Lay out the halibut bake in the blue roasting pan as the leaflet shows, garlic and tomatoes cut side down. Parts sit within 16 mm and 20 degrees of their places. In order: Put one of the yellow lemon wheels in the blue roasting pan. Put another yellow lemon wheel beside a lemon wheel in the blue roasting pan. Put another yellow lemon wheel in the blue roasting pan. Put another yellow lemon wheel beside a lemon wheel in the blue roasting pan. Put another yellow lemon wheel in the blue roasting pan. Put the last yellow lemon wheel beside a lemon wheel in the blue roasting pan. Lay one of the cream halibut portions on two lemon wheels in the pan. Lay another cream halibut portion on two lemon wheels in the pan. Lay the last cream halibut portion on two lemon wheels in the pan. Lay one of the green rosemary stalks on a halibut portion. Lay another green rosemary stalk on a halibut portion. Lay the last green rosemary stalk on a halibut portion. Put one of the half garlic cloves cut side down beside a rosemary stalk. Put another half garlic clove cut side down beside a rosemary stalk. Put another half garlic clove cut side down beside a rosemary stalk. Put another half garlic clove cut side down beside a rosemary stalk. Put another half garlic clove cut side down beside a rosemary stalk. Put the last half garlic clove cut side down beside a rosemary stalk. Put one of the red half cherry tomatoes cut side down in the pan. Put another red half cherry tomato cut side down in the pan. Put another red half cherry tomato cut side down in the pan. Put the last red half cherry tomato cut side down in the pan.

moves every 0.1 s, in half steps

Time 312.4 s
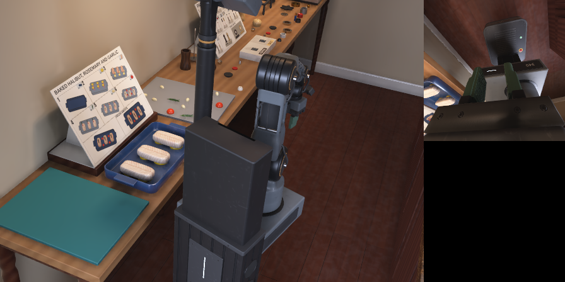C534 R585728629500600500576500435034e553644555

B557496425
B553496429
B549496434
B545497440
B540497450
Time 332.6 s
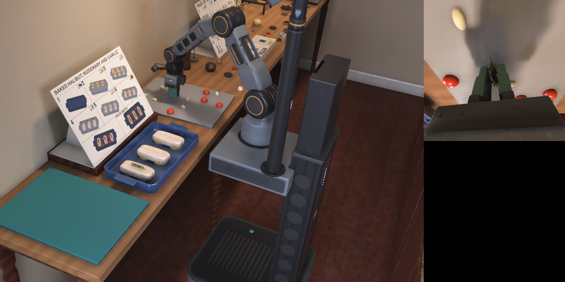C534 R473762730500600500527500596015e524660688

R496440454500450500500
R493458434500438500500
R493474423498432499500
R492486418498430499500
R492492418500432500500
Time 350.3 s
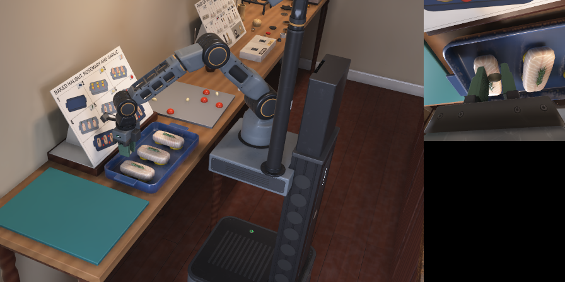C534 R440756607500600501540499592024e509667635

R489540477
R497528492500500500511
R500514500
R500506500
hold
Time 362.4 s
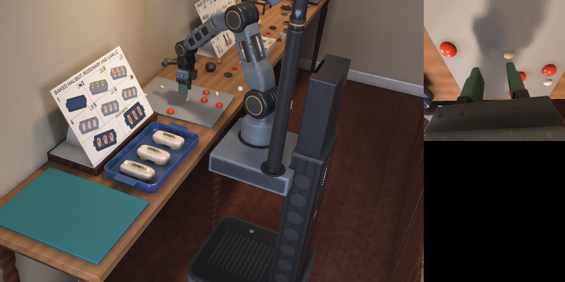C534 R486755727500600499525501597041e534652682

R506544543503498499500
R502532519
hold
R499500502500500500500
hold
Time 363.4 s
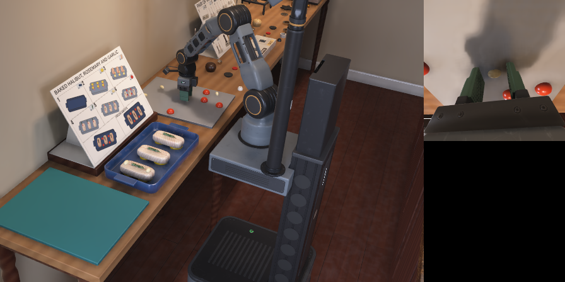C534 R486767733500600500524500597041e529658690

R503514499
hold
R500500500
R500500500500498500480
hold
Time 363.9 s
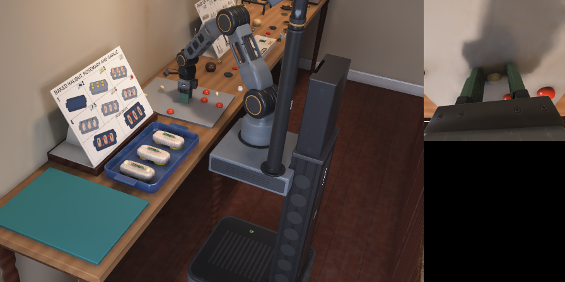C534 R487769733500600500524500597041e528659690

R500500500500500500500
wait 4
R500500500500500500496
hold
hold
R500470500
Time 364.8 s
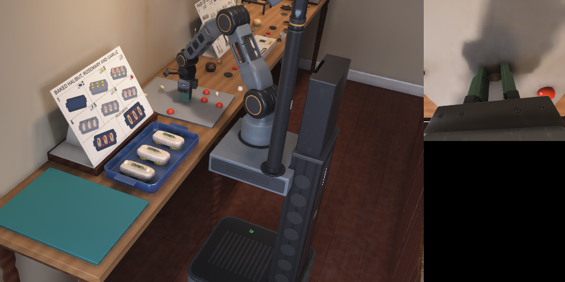C534 R487769733500600500524500597024e528659690

R498440495
R490426466500502500500
R479434434500504500500
R469454409500504500500
R466476396498506499500
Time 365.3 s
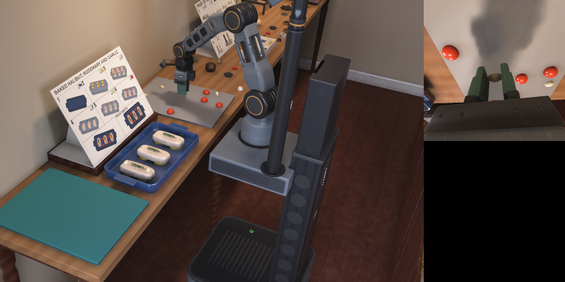C534 R483754721500600501526499597024e534652679

R462492392498506499500
R463498390500506500500
R464500388499504502500
R463500390499504502500
R463500390498506499500
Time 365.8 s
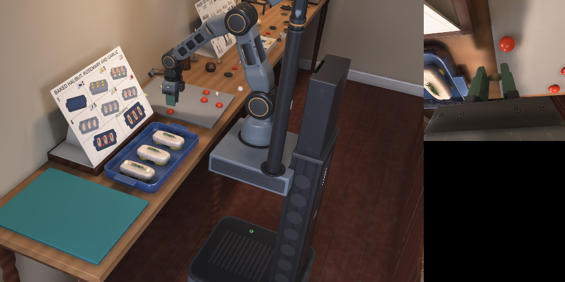C534 R473753693500600501531499595024e534649668

R463502390498506499500
R464502388497506501500
R464502388499506502500
R464500388500506500500
R463500390498504499500
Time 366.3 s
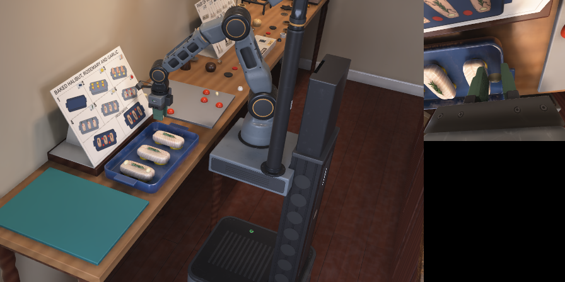C534 R463753665500600501536499593024e529650659

R461502389497504501500
R461504389499506502500
R463510390500506500500
R465516396498506499500
R472530417
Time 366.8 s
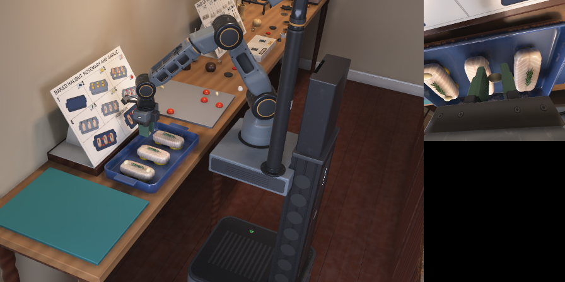C534 R453754637501600501540499592024e520655649

R480542446
R491540473499500502500
R495530491499500502511
hold
hold
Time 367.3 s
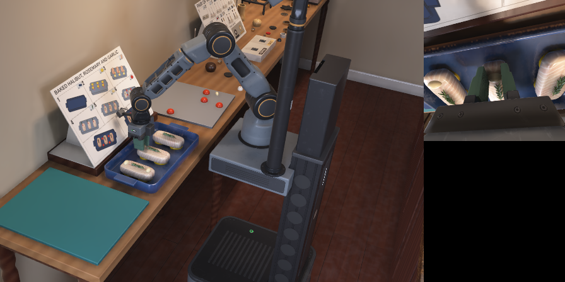C534 R450762629500600500541500591024e515660645

R500500500
hold
hold
hold
hold
R501476507
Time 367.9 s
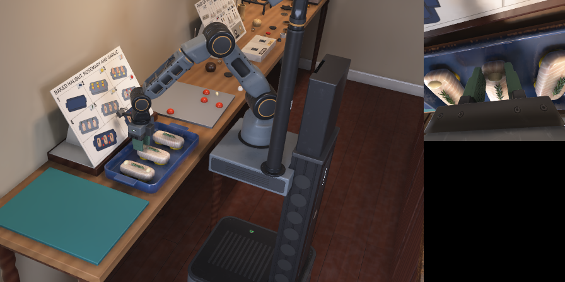C534 R450762629500600500541500591035e515660645

R505452521500502500506
R516450553500508500500
R525468584500516500500
R528484601500522500500
R528492605500524500500
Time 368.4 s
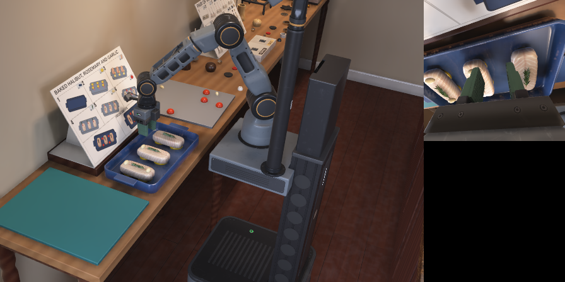C534 R455753645500600500550501587041e523653653

R530498606501524498500
R529500608501524498500
R529500608503524499500
R527500607502522501500
R525502608500524500500
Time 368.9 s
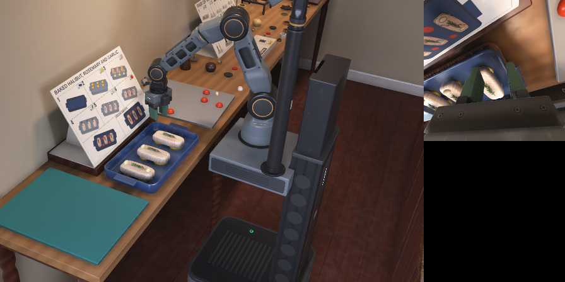C534 R463753672500600500567500574041e529651662

R520500608500524500500
R513500609503524499500
R506500610503524499500
R494502611501524498500
R484502610500524500500
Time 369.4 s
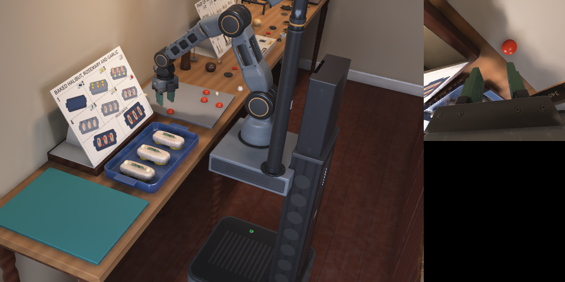C534 R466753700500600499581500558041e528652672

R466502604502524501500
R451500599502524501500
R433502590501524498500
R423504580501524498500
R417510573502524501500
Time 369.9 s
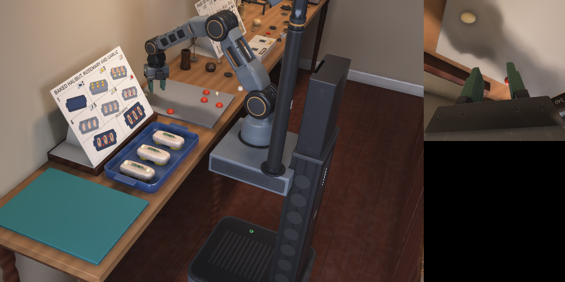C534 R453753725501600499592500539041e516664685

R420518567502522501500
R440536549502518501500
R467546526502512501500
R487534509
hold
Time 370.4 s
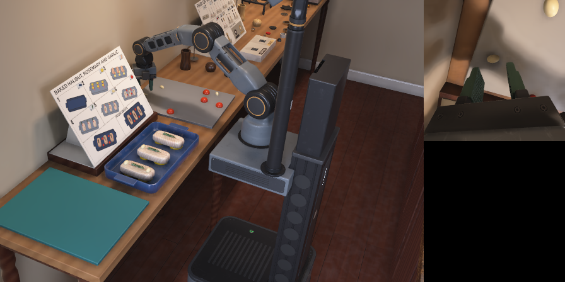C534 R441760736501600500596499527041e506678693

hold
hold
R501522503
R503542504
R503546504
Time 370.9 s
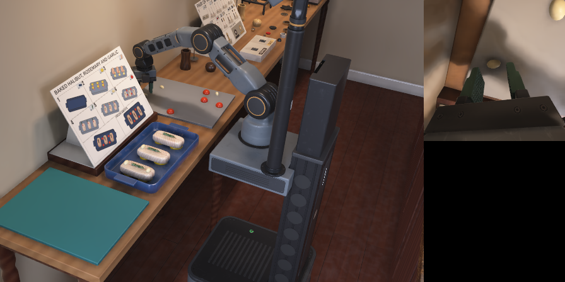C534 R441765736500600500596500527041e505680693

R500530500
R500516500
hold
hold
R500500500500500500480
hold
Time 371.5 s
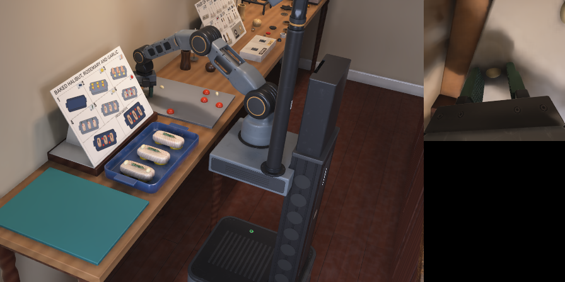C534 R441769736500600500596500527041e504682694

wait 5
R500500500500500500496
hold
hold
hold
hold
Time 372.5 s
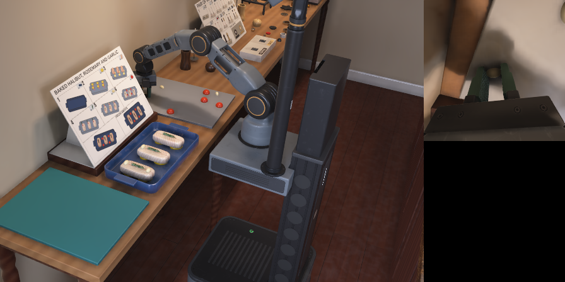C534 R441769736500600500596500527024e504682694

R500470500
R504442496
R524426478500494500500
R547434459498484499500
R565450441500480500500
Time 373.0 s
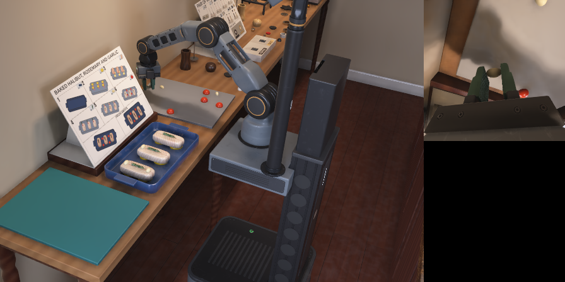C534 R447755731500600500594500534024e510672690

R577474429500478500500
R579490421498478499500
R575498416498478499500
R563500408499478497500
R551500400499476497500
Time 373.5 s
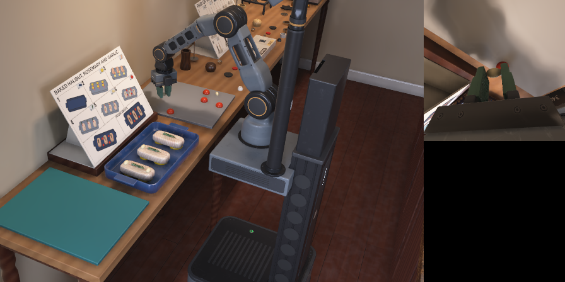C534 R465753709500600501586500551024e525655677

R541500395498476499500
R535500393498478499500
R527502391500478500500
R519502389500478500500
R514500386498478499500
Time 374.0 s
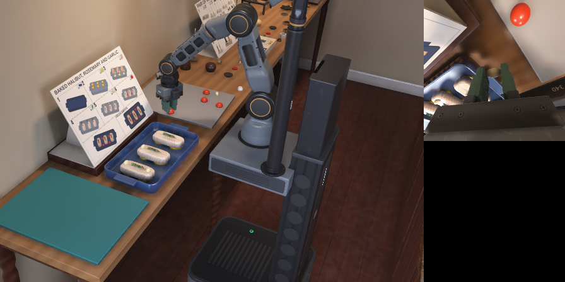C534 R472753680500600501574499568024e534649665

R511500387498478499500
R508500388498478499500
R504500388498478499500
R502500387498476499500
R502502387498476499500
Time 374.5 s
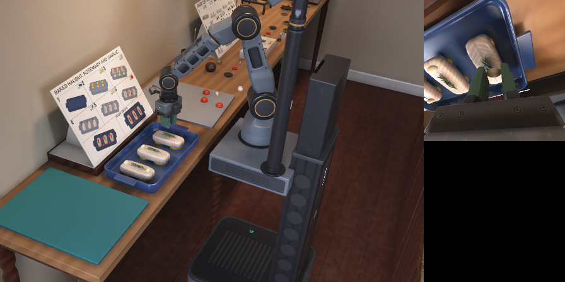C534 R473753651500600501558499581024e537647656

R502502387497478501500
R502504387499478502500
R502508387500478500500
R502516392498478499500
R502532419498486499500
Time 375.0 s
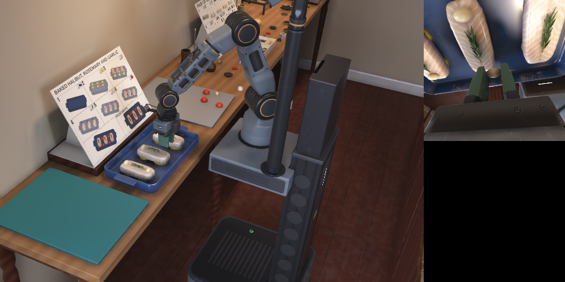C534 R473755623500600501542499591024e533649647

R502542450
R501538476
R498526490498500499511
R498512499
hold
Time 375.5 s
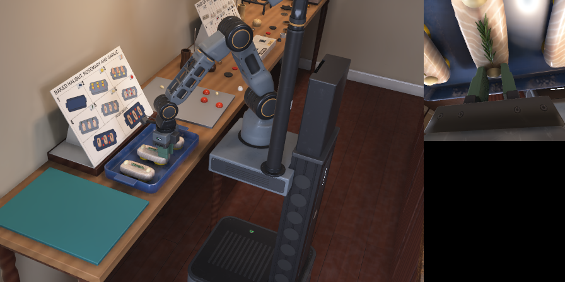C534 R473762619501600500541500591025e528652643

hold
hold
hold
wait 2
R500474509
R497450525500498500506
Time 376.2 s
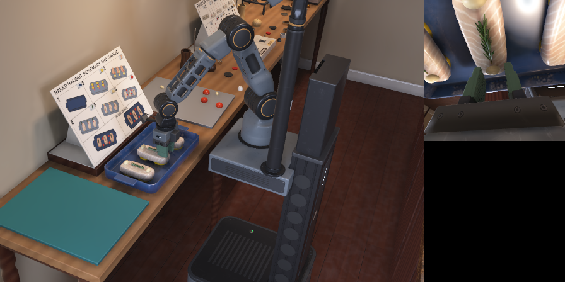C534 R473759620501600500541500591035e529652643

R492450561499490502500
R487470594500480500500
R483486612500474500500
R483494616502472501500
R483498616502472501500
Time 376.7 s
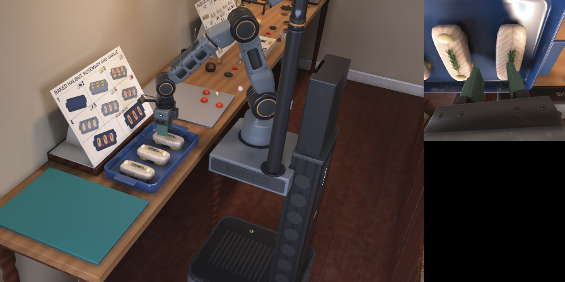C534 R470753645500600500522500597041e534648653

R483500616503472499500
R482500618501472498500
R484502619500470500500
R482502618502472501500
R483500616502472501500
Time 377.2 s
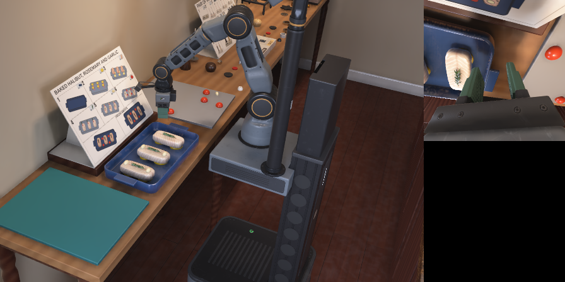C534 R466753676500600500497500600041e531650662

R483500616502472501500
R482500618502472501500
R482502618502472501500
R482502618501472498500
R482502618503470499500
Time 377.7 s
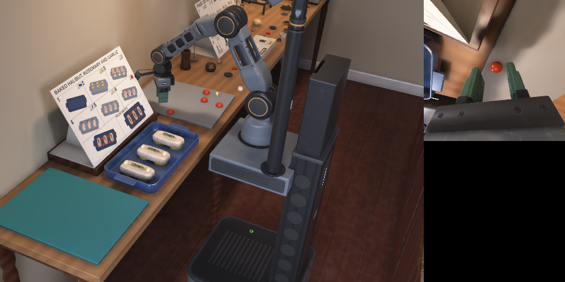C534 R462753706501600499472501596041e525654674

R482502618502470501500
R483500616502472501500
R482500618500472500500
R482502618500472500500
R482506618502472501500
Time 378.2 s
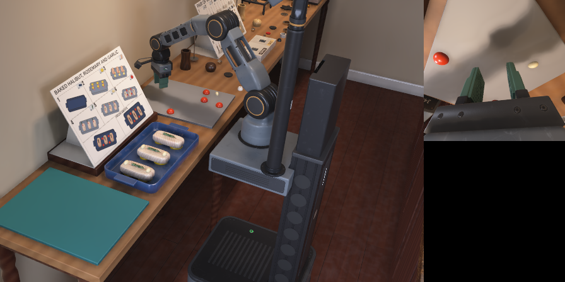C534 R459753737500600499449501586041e519664689

R483510616502472501500
R483516612502472501500
R486534582502478501500
R491546549502486501500
R495534520
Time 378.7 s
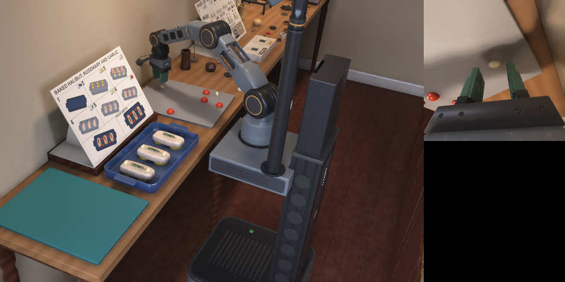C534 R456760758500600500433500575041e513679702

R496514507500498500500
hold
R500500500
R501504498
R504522497502494501500
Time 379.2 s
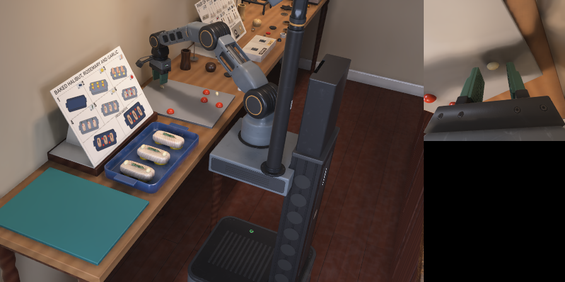C534 R456761758500600500433500574041e513680703

R507542495500488500500
R504544496
R501532498
R500514500
hold
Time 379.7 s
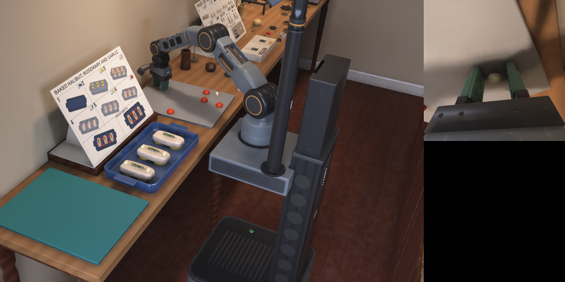C534 R457769757500600500429500571041e512683704

R500500500
R500500500500500500480
hold
hold
hold
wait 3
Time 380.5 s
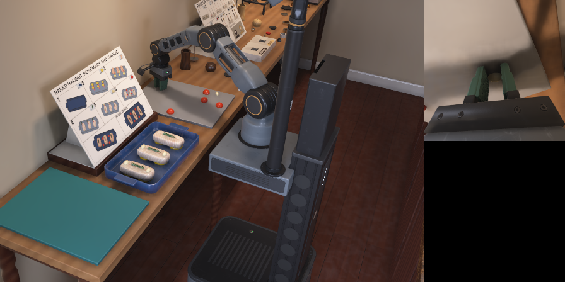C534 R457769757500600500429500571024e512683704

hold
R500500500500500500496
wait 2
R500472500
R501444494500502500500
R506428470502512501500
R510434440500524500500
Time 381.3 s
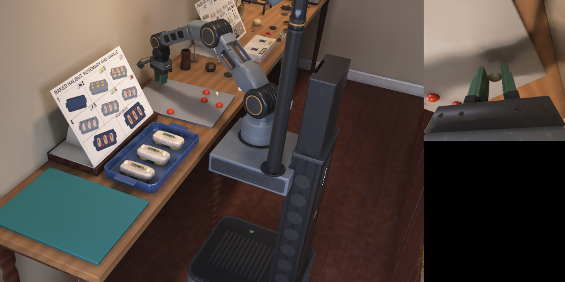C534 R457758753500600501434499575024e514677701

R514452413500534500500
R517472399498538499500
R518488391498538499500
R518496391498536499500
R516500390500536500500
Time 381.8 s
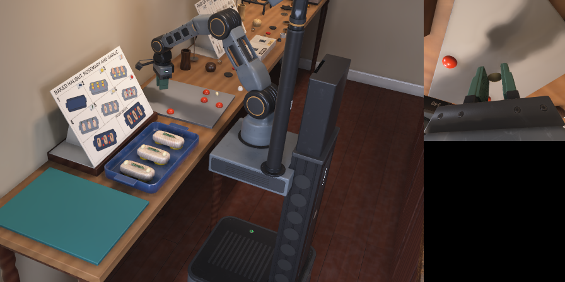C534 R461753727500600500461500592024e521661686

R514500391500538500500
R512500390498538499500
R509500391498538499500
R508500390498538499500
R506500389500538500500
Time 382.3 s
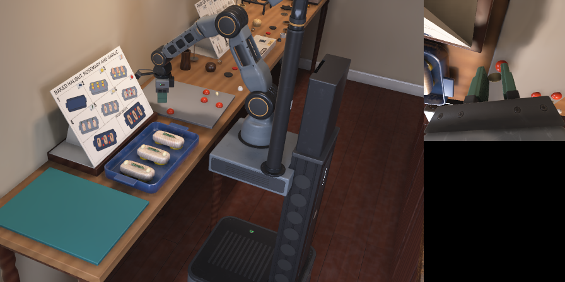C534 R463753698500600500495500600024e526654673

R503500390500538500500
R499500390500536500500
R498502392498536499500
R497504389497538501500
R496510391497538501500
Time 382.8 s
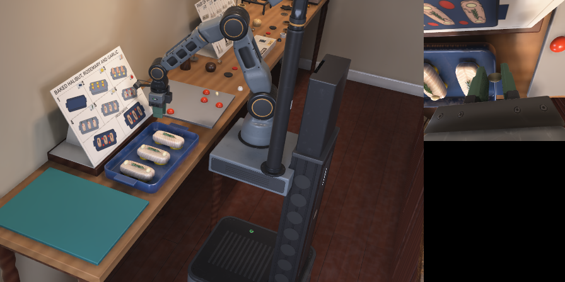C534 R462754669500600500529500596024e528651662

R495516397500534500500
R498530423500522500500
R499540453
R499538479
R498526495498500499511
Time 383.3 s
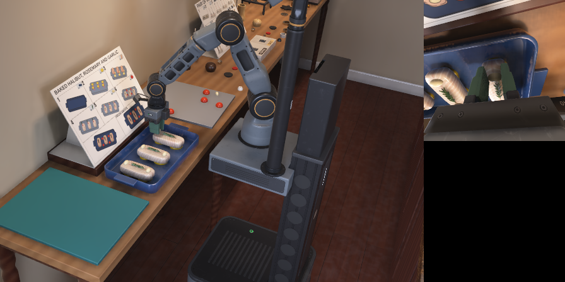C534 R462761655500600500541500591024e524653656

R500512500
R500504500
hold
hold
hold
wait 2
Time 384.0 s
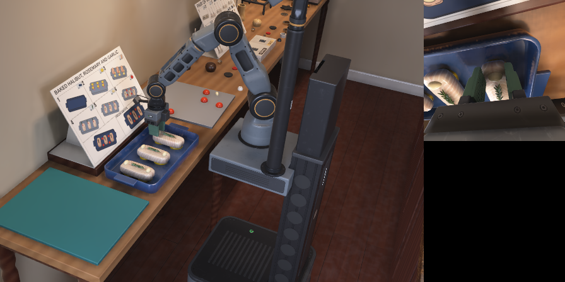C534 R462762655500600500541500591035e523654656

R505474509
R512450521500500500506
R531450551500494500500
R548470579500488500500
R557486597500484500500
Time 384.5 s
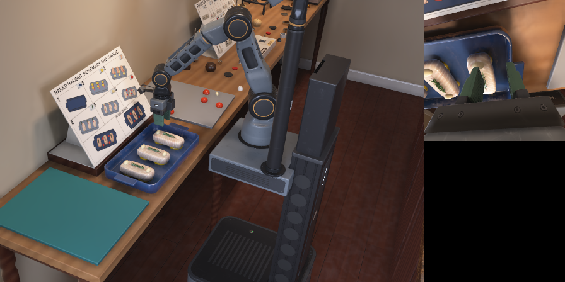C534 R468754664500600500537500593041e532649659

R560492599500482500500
R560498599500482500500
R560500599501482498500
R560500601503482499500
R560500599503482499500
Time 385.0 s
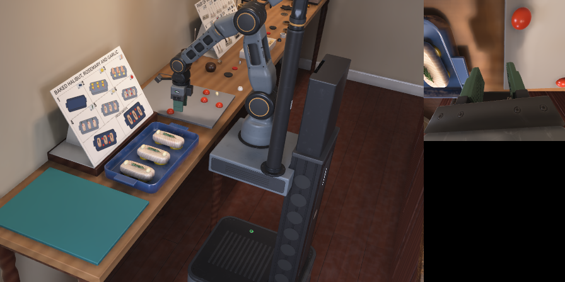C534 R484753690500600499522501598041e542646665

R560500599502482501500
R560502601500482500500
R560502601501482498500
R560502601501484498500
R560500601503484499500
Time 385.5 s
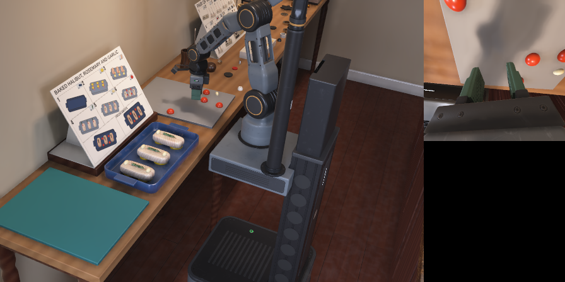C534 R500753715500600499506501600041e545647672

R560500601503482499500
R560502601501482498500
R560504601501482498500
R560508601503482499500
R556516595503482499500
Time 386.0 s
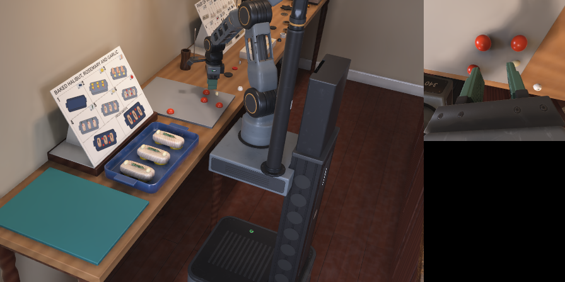C534 R516754741500600500491500600041e547650683

R543534570500486500500
R525546544500492500500
R509534518503496499500
R502512505
hold
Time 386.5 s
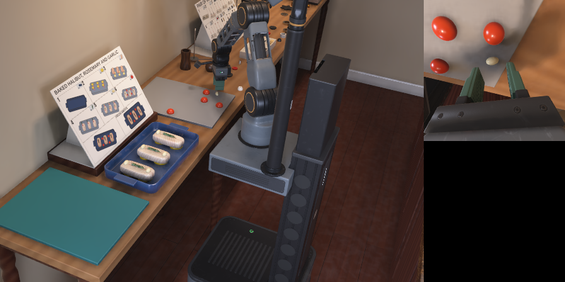C534 R522761751500600500483500599041e546654693

R500500500500500500500
hold
R500504500
R501522498500496500500
R502540496500492500500
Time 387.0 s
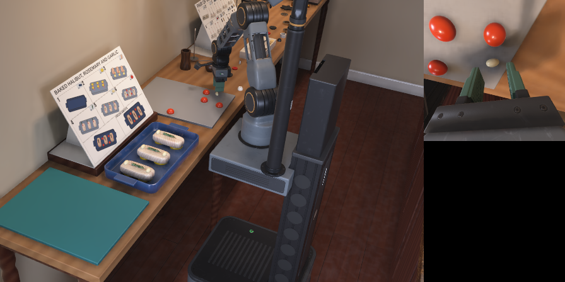C534 R522764751500600500481500598041e546654694

R501542498
R500530500500498500500
R500516500
hold
hold
R500498500500500500480
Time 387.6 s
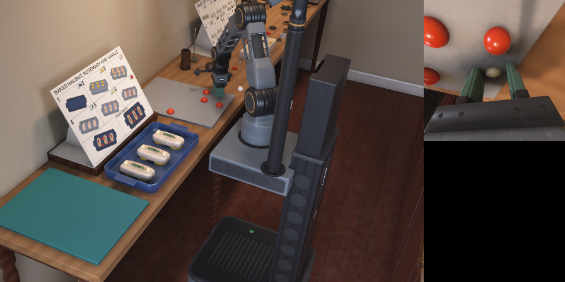C534 R522769751500600500480500598041e544657698

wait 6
R500500500500500500496
hold
hold
hold
hold
hold
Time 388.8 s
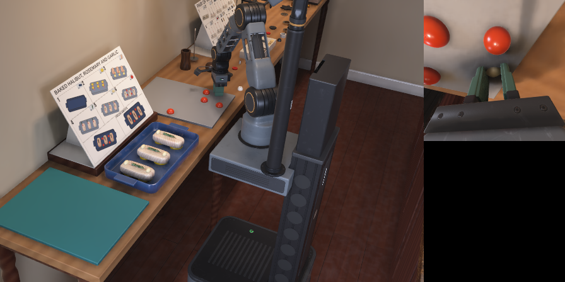C534 R522769751500600500480500598024e544657698

R500472500
R498444495
R489430472500506500500
R476436444500512500500
R466454421500516500500
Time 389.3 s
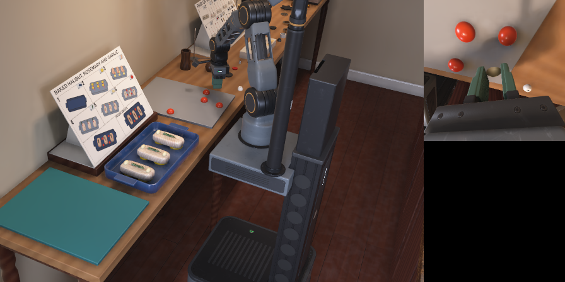C534 R519755743500600501485499599024e547651687

R461474407498516499500
R458490401498516499500
R456496400498518499500
R458500399499518502500
R459500397499518502500
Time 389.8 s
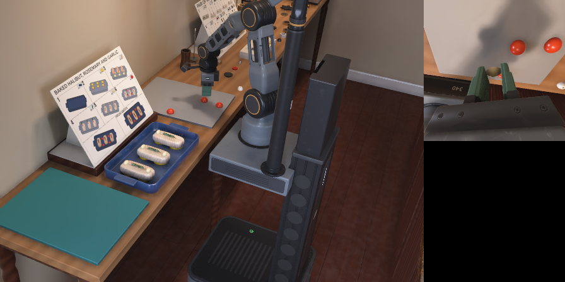C534 R508753718500600501501499600024e549646672

R461500398497518501500
R462502396497518501500
R464502397497516501500
R465500396500516500500
R467500395500518500500
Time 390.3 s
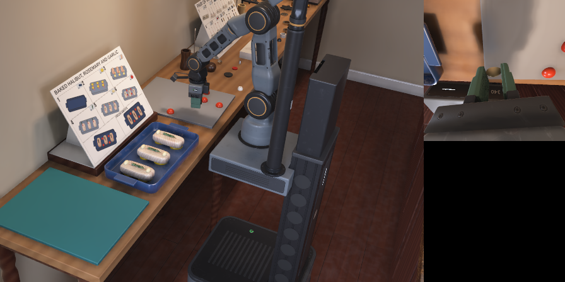C534 R497753691500600501516499599024e551644663

R469502395497518501500
R472502395497518501500
R472502395497518501500
R473502393497518501500
R473504393497518501500
